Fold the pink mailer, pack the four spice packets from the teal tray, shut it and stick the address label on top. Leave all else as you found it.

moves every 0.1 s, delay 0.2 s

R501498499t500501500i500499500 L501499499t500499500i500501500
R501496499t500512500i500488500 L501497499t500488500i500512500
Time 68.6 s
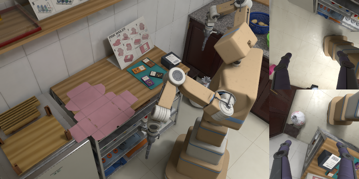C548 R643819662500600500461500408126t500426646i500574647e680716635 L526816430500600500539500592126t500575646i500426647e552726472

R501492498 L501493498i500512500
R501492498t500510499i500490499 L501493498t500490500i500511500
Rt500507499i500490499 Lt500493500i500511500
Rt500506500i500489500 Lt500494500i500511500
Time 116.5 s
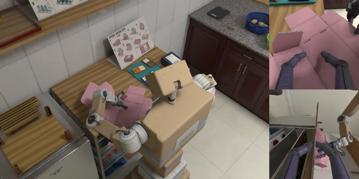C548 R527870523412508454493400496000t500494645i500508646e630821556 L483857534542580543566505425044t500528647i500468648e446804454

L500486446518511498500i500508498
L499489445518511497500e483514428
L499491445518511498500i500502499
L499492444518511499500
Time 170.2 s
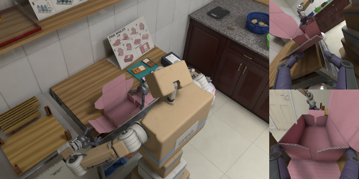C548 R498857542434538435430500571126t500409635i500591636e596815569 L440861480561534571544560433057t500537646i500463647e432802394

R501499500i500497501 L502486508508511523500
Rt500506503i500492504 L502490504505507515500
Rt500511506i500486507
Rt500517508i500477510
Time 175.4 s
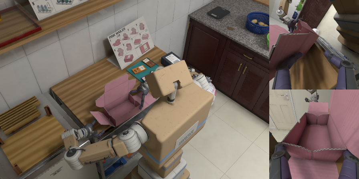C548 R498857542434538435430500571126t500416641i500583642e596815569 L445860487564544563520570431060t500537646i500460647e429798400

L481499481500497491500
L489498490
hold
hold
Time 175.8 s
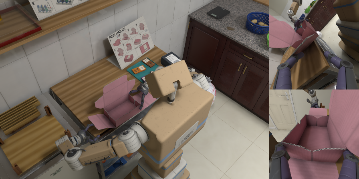C548 R498857542434538435430500571126t500416641i500583642e596815569 L438860480566537566530567432057t500537646i500463647e429798401

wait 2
Rt500503502i500495503
Rt500501501i500499501
Rt500499499i500501499
Rt500497498i500503498
Rt500495496i500505496
Rt500492493i500508493
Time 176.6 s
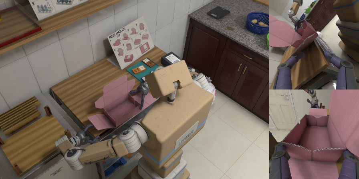C548 R498857542434538435430500571126t500414640i500585641e596815569 L438860480566537565530567432057t500537646i500463647e429798401

Rt500494494
Rt500496496i500504496
Rt500499498i500502498
Rt500501500i500499500
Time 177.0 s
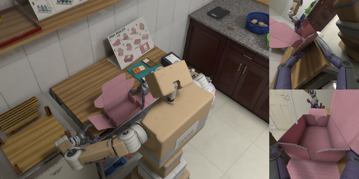C548 R498857542434538435430500571126t500405632i500592634e596815569 L438860480566537565529567432057t500537646i500463647e429798401

Rt500506504i500494504
Rt500511507i500487507
Rt500516509i500478510
hold
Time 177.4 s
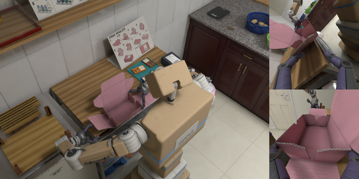C548 R498857542434538435430500571126t500409634i500588637e596815569 L438860480566537565530567432057t500537646i500463647e429798401

Rt500508504i500491504
Rt500513508i500487507
Rt500510507i500491506
Rt500508505i500494505
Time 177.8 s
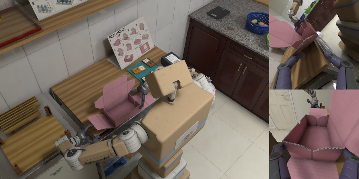C548 R498857542434538435430500571126t500419641i500577643e596815569 L438860481566537565530567432057t500537646i500463647e429798401

Rt500506503i500495503
Rt500493496i500507497
Rt500491494i500515491
Rt500490493i500517488
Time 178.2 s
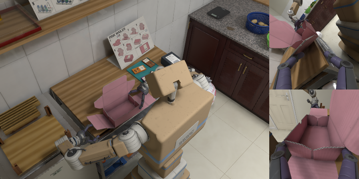C548 R498857542434538435430500571126t500415640i500583642e596815569 L438860481566537565530567432057t500537646i500463647e429798401

Rt500495496i500512491
Rt500501500i500505496
Ri500500499
Ri500499501
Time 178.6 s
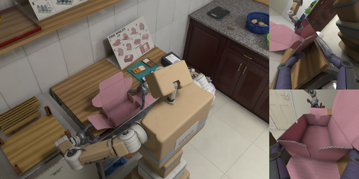C548 R498857542434538435430500571126t500409635i500597632e596815569 L438860481566537565529567432057t500537646i500463647e429798401

hold
hold
hold
L498495505505499502500
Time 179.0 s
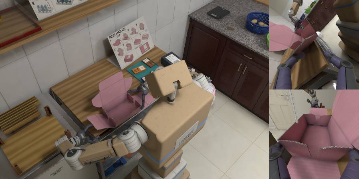C548 R498857542434538435430500571126t500410636i500597632e596815569 L438860480566537565530567432057t500537646i500463647e429798401

L496492510509498504500
L500489512512499508500
L506487512513502511500
L509486512514503513500
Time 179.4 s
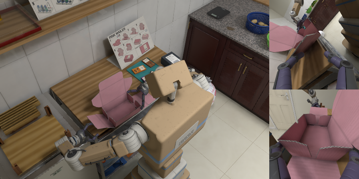C548 R498857542434538435430500571126t500410636i500597632e596815569 L437858484563534570526576440057t500537646i500464647e430799399

L509486513514503514500
L511487514514503514500
L513489516515503513500
L514490516515502512500
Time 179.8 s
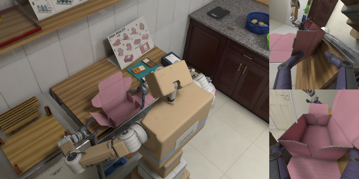C548 R498857542434538435430500571126t500410636i500597632e596815569 L441853490560531574507590456057t500537646i500464647e431799396

L515490517515501512500e501504500
L518492518514499508500
L521494519514498505500i500499499
L520496517512498501500
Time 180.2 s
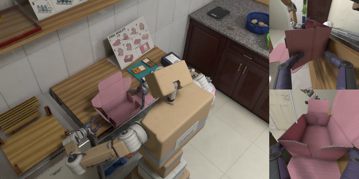C548 R498857542434538435430500571126t500410636i500597632e596815569 L447849498556523579491597478056t500537646i500464647e432802395

L517498515510498498500
L515500512509499496500
L513500510508500496500
L508499506505500497500
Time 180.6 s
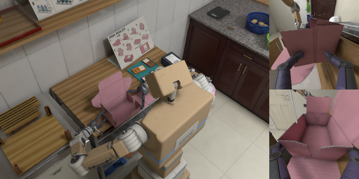C548 R498857542434538435430500571126t500410636i500597632e596815569 L453849504555511583493599491057t500537646i500464646e435809397

L504499502i500499501
hold
hold
R500498498500501500500
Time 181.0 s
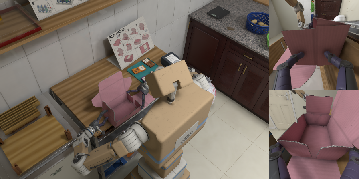C548 R498857542434538435430500571126t500410636i500597632e596815569 L455848506555506583496600495057t500537646i500463646e436812399

R498498497500502500500
R497498496500502500500
R497499496500503500500 Lt500500499
R497499496500503500500
